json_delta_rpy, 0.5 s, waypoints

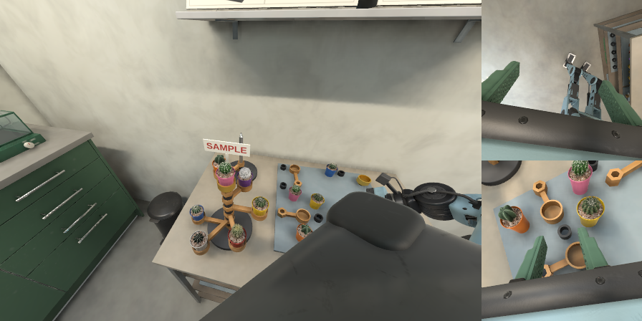R 228 -506 117, 64 37 -68, 51 -86 0, 44. L 335 396 420, 0 0 -100, 26 -97 0, 110. Base. Head -32 40. Camera 150 -45 590, 65 -41 -64, -53 -85 0

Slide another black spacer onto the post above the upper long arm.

{"right": {"position": {"x": 38.8, "y": 24.8, "z": -77.9}, "rotation": {"roll": 0.0, "pitch": 0.1, "yaw": -0.3}}, "left": {"position": {"x": -0.3, "y": 0.0, "z": 0.2}}}
